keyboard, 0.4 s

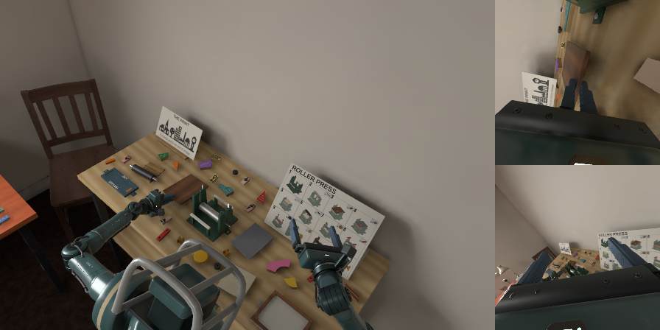R 218 800 590, -10 7 99, 95 30 7, 110. L -282 1263 1078, 60 38 71, -24 92 -29, 10. Base. Camera 1298, 3 69 72, 100 -5 0

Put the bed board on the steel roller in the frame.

L> d2 r28 w2 i1 l2 x10
